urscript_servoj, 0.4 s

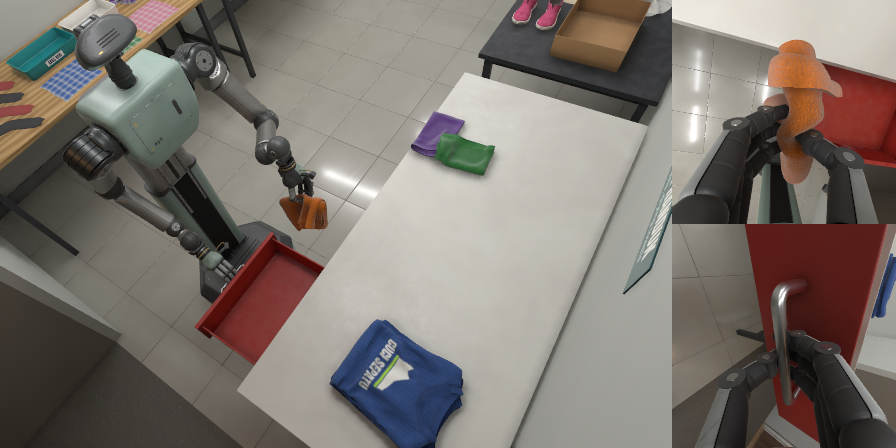R joints -40 -2 -8 87 11 9 -1, 314 -197 704, 84 -6 -55, 55 0 84, 0, tips 0 -5 143, 23 -3 144, 0 6 148, -23 0 145. L joints 19 18 -39 116 52 -115 89, 504 139 993, 24 -5 -97, 13 -99 9, 11, tips 0 19 144, 23 -2 145, 0 -10 146, -23 -2 146. Torso joints 865. Base. Camera 1263 -469 2266, -39 38 -84, 83 55 -14
servoj([-0.6895, -0.0415, -0.1348, 1.5253, 0.1962, 0.1605, -0.0228]) # right
rq_move(255) # right
set_thumb([0.000, -0.005, 0.143]) # right
set_index([0.023, -0.003, 0.144]) # right
set_middle([0.000, 0.006, 0.148]) # right
set_ring([-0.023, 0.000, 0.145]) # right
servoj([0.3246, 0.3165, -0.6733, 2.0245, 0.9059, -2.0059, 1.5529]) # left
rq_move(233) # left
set_thumb([0.000, 0.019, 0.144]) # left
set_index([0.023, -0.002, 0.145]) # left
set_middle([0.000, -0.010, 0.146]) # left
set_ring([-0.023, -0.002, 0.146]) # left
set_torso([0.865])
set_base([0.000, 0.000, 0.0000])

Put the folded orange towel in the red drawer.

servoj([-0.7218, -0.0391, -0.1353, 1.5343, 0.1992, 0.1805, -0.0192]) # right
set_thumb([0.000, 0.013, 0.132]) # right
set_index([0.023, -0.008, 0.141]) # right
set_middle([0.000, -0.009, 0.140]) # right
set_ring([-0.023, -0.010, 0.140]) # right
servoj([0.3239, 0.3179, -0.6746, 2.0276, 0.9057, -2.0055, 1.5544]) # left
rq_move(255) # left
set_thumb([0.000, -0.002, 0.134]) # left
set_index([0.023, 0.009, 0.140]) # left
set_middle([0.000, 0.001, 0.142]) # left
set_ring([-0.023, 0.009, 0.140]) # left
set_base([0.000, 0.000, -0.0001])
